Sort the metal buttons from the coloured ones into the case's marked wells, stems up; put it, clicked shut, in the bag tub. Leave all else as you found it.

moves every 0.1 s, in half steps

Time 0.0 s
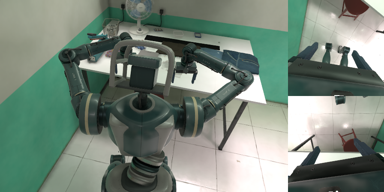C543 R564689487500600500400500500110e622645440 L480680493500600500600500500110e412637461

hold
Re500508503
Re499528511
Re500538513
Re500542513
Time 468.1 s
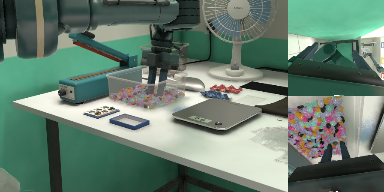C517 R511588553487598485575500434026e523520487 L316655418527518594541409506110e299574390

hold
R500498500
hold
hold
hold
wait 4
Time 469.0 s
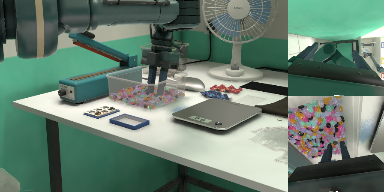C517 R511588553487598485575500434026e523520487 L316655418527518594541409506110e299574390

hold
hold
hold
R500494500
R500488500497500501487
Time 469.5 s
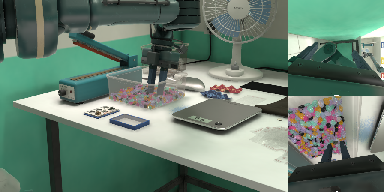C517 R511587553487598485575500434026e523520487 L316655418527518594541409506110e299574390

R499492502493500501500
R497502501489498504500
R498510499492498503500
R499512497
R499510497
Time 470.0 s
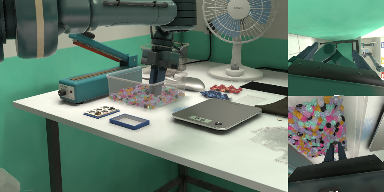C517 R511588552485597479576498435013e522521490 L316655418527518594541409506110e299574390

R498508499500500500487
R498506499
hold
hold
R500496500
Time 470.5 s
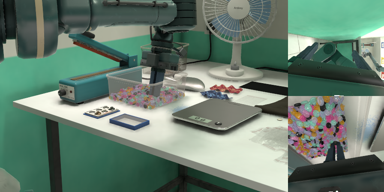C517 R511589552485597479576498435007e522521490 L316655418527518594541409506110e299574390

R500476500
R497454497
R489438491506500496500
R478430486513500490500
R471424481518502488500
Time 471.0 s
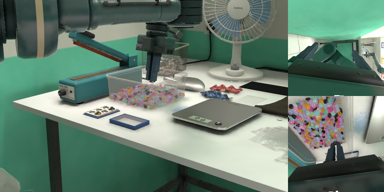C517 R508577551488598484576498435007e524518485 L316655418527518594541409506110e299574390

R471426481518502488500
R481452487
R493484495503500499500
hold
R500502500
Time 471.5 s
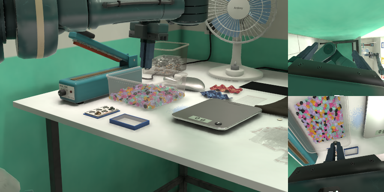C517 R504566548493599493575500434007e526515479 L316655418527518594541409506110e299574390

hold
hold
hold
R499502502
hold
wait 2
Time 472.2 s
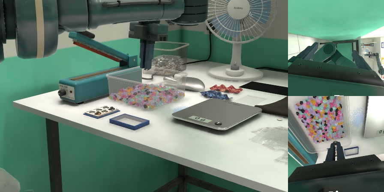C517 R504567548493599492575500434007e526515479 L316655418527518594541409506110e299574390

R462504483501500498500
R424510464504500495500
R407514457505500493500
R407518457506500496500
R415534460503502497500
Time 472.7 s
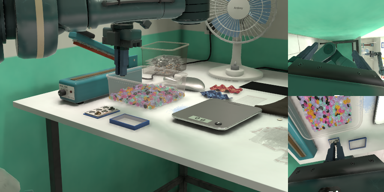C517 R484570539497600497575500434007e527515478 L316655418527518594541409506110e299574390

R426554465503502499500
R432578470
R443588475
R464574482500500500500
R485544494
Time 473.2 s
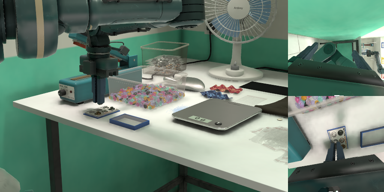C517 R470589532498600497575500434007e525518483 L316655418527518594541409506110e299574390

R496520498
hold
hold
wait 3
R502498501
hold
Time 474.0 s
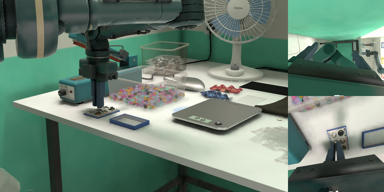C517 R470591532498600498575500434007e525518484 L316655418527518594541409506110e299574390

hold
hold
R498504499
R497506497
R497508497
R499508497
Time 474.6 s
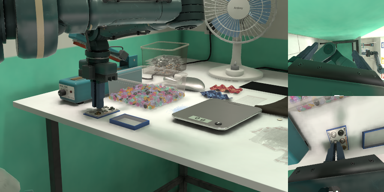C517 R470592532498600498575500434007e525518484 L316655418527518594541409506110e299574390

R497506497
R497504497497500501500
R499502497486500511500
R500502500475500522500
R499502502478500521500
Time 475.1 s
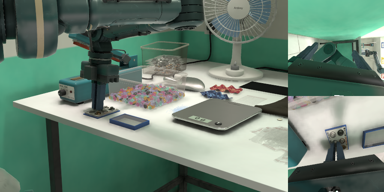C517 R470593531490599488575500434007e524519484 L316655418527518594541409506110e299574390

R499502502487500514500
hold
hold
hold
R500498500500500500510
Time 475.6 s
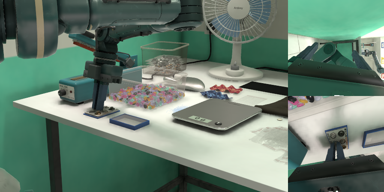C517 R469593531484597482575500434007e524519485 L316655418527518594541409506110e299574390

R500498500500498500505
hold
R499500502500500500500
hold
hold
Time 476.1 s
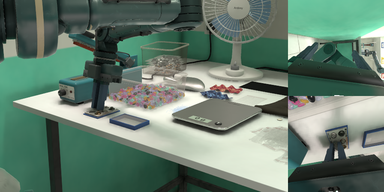C517 R469593531484597482575500434012e524519485 L316655418527518594541409506110e299574390

R500486500
R501460498
R503432499
R502414501
R511414509500500500497
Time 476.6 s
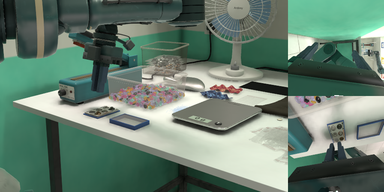C517 R470577532484597483575501434012e525517483 L316655418527518594541409506110e299574390

R525428522501500498500
R543452541502500495500
R561476560505500493500
R575492572510500493500
R585498579510500491500
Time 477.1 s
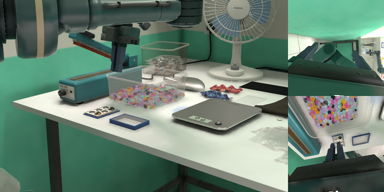C517 R485568546489599488575500434008e524517485 L316655418527518594541409506110e299574390

R587502580510498491500
R586504582510498491500
R588502583511500490500e482510540
R586502584511500490500e477506547
R583508580511500490500
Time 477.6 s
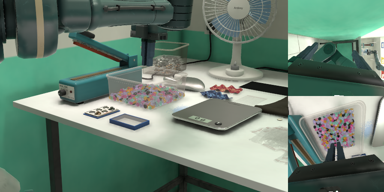C517 R508569568496600496575500434008e519520494 L316655418527518594541409506110e299574390

R575516572508500491500
R554518550508500492500
R526512525
R508504508
hold
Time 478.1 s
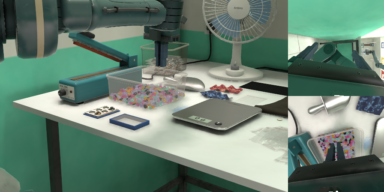C517 R517571577500600500575500434008e514522502 L316655418527518594541409506110e299574390

hold
hold
R500534500
R498566499
R499576497
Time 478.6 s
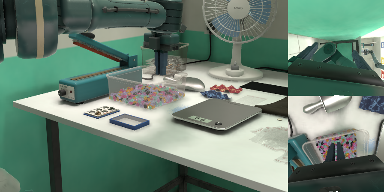C517 R517580576500600500575500434008e515523501 L316655418527518594541409506110e299574390

R498562499
R500544500
R500528500
R498520499
R496518498500500500504
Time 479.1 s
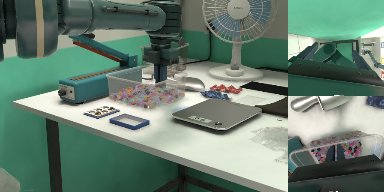C517 R517590576500600500575500434009e514526501 L316655418527518594541409506110e299574390

R501518498
R504514500500500500503
R501510503
R495510502500500500503
R499512502
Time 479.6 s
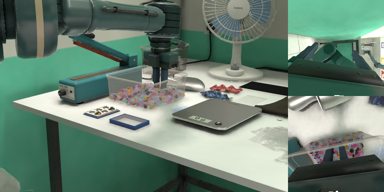C517 R516592576500600501575500434018e514527502 L316655418527518594541409506110e299574390

R506512501
R500512500
R494510499
R496510500
R502512501497498501482
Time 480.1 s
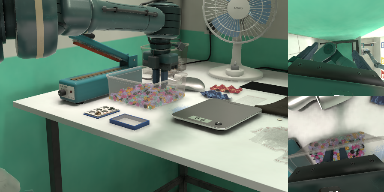C517 R516593576500600501575500434018e514527502 L316655418527518594541409506110e299574390

hold
hold
hold
hold
hold
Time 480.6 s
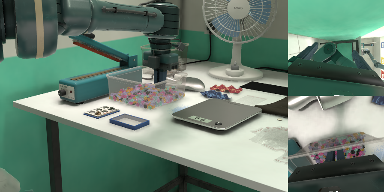C517 R516593577500600500576500435007e513527502 L316655418527518594541409506110e299574390

hold
hold
hold
hold
hold
R503486497
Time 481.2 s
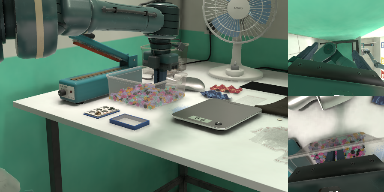C517 R516593576500600500576500435007e513527502 L316655418527518594541409506110e299574390

R503462497
R505448493
R507452484
R519472458
R526494437
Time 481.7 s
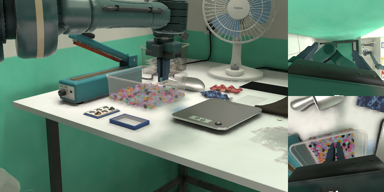C517 R519584572500600500576500435007e517523497 L316655418527518594541409506110e299574390

R523514447
R511524474500500500500
R503516493
R501504498500500500519
R501498498
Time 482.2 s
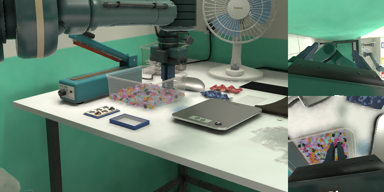C517 R522586565500600500576500435014e522521490 L316655418527518594541409506110e299574390

hold
hold
hold
R499496502
R499494502
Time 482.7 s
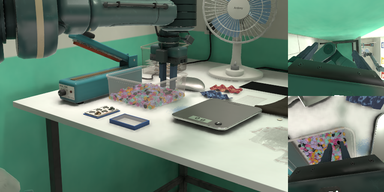C517 R522586565500600500576500435026e522521490 L316655418527518594541409506110e299574390

hold
hold
hold
hold
hold
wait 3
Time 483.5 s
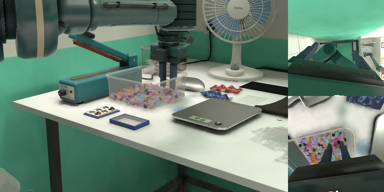C517 R522586565500600500576500435026e522521490 L316655418527518594541409506110e299574390

hold
hold
hold
hold
R501494498
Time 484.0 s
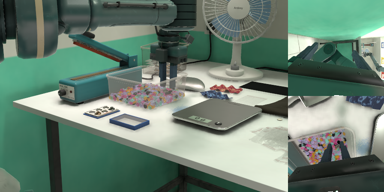C517 R522586565500600500576500435026e522521490 L316655418527518594541409506110e299574390

R499490497498500504487
R493494486489502519500
R488502477482502536500
R490508483488500527500
R492512492495500511500
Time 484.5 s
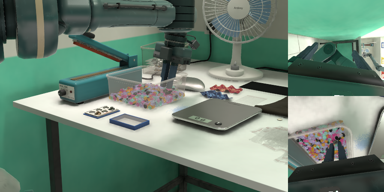C517 R520585561483598492575508434013e521522492 L316655418527518594541409506110e299574390

R496512498
R498510499500500500487
hold
hold
hold
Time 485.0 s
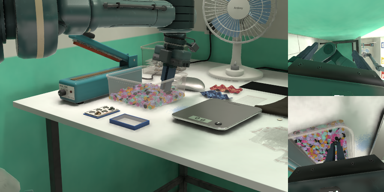C517 R520587561482598491575508434007e521522492 L316655418527518594541409506110e299574390

R500496500
R498480499
R495462496
R484452486500500496500
R470452474499500493500
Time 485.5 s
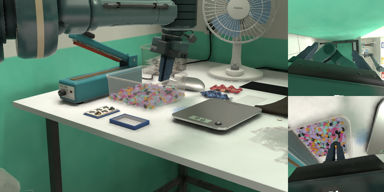C517 R518580560483598491575507434007e522520490 L316655418527518594541409506110e299574390

R459454464501500492500
R451454459502498490500
R447452457500498489500
R452454459500500491500
R472472475498500495500
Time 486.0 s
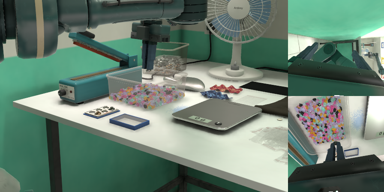C517 R505567548493600493575500434007e526515480 L316655418527518594541409506110e299574390

hold
hold
R500502500
R493502497
R464504482
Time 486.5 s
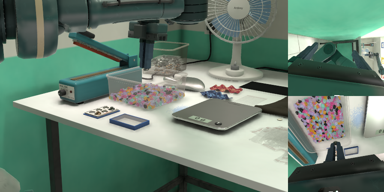C517 R503567548493599492575500434007e526515480 L316655418527518594541409506110e299574390

R435508465
R419508456
R417510455
R419514456500502500500
R420522458
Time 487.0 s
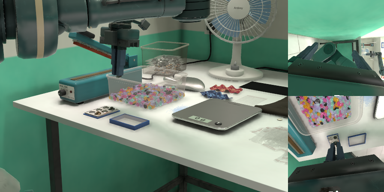C517 R484569537494600492575500434007e527514477 L316655418527518594541409506110e299574390

R427538461
R436558467
R443574471
R452580475
R472562485
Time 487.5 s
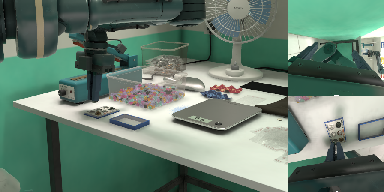C517 R466587527494599492575499434007e525517482 L316655418527518594541409506110e299574390

R489540495
R498520499
hold
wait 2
R500502500
R499504497
